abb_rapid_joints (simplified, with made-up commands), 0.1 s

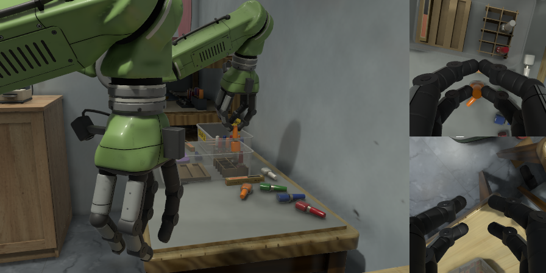R joints -24 -39 82 65 127 138 71, 389 -58 134, 0 0 -100, 17 99 0, 24, tips 18 -20 147, 18 20 147, -18 20 146, -18 -20 146. L joints 26 -6 59 62 57 -165 -103, 423 445 178, -18 23 -96, 81 59 -1, 0, tips 18 7 146, 18 -6 145, -18 -13 147, -18 12 147. Torso joints 702. Base. Camera 533 -370 337, -21 95 -23, 97 22 1
T_ROB_R: MoveAbsJ [-24.2,-38.7,82.1,64.6,127.5,138.3,71.3], v10, fine, tool0;
T_ROB_R: g_MoveTo 23.9;
T_ROB_R: Set_thumb [18.4,-20.1,146.8];
T_ROB_R: Set_index [18.4,19.8,146.5];
T_ROB_R: Set_middle [-18.4,20.0,146.3];
T_ROB_R: Set_ring [-18.4,-20.0,146.3];
T_ROB_L: MoveAbsJ [26.3,-5.7,59.5,62.4,56.8,-165.1,-103.2], v10, fine, tool0;
T_ROB_L: g_MoveTo 0.0;
T_ROB_L: Set_thumb [18.4,7.3,145.5];
T_ROB_L: Set_index [18.4,-6.1,145.2];
T_ROB_L: Set_middle [-18.4,-12.7,147.3];
T_ROB_L: Set_ring [-18.4,11.6,147.4];
Set_torso [701.6];
Set_base [0.0,0.0,0.0];

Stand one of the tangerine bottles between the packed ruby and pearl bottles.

T_ROB_R: MoveAbsJ [-24.3,-38.7,82.1,64.5,127.4,138.3,71.2], v10, fine, tool0;
T_ROB_R: g_MoveTo 24.3;
T_ROB_R: Set_thumb [18.4,-20.2,146.8];
T_ROB_R: Set_index [18.4,20.2,147.0];
T_ROB_R: Set_middle [-18.4,20.3,146.4];
T_ROB_R: Set_ring [-18.4,-20.3,146.4];
T_ROB_L: MoveAbsJ [29.4,8.7,35.1,74.7,40.3,-157.0,-124.5], v1000, fine, tool0;
T_ROB_L: Set_thumb [18.4,5.4,144.6];
T_ROB_L: Set_index [18.4,-3.4,144.2];
T_ROB_L: Set_middle [-18.4,-5.2,144.0];
T_ROB_L: Set_ring [-18.4,4.4,144.9];
Set_base [0.1,0.0,0.0];
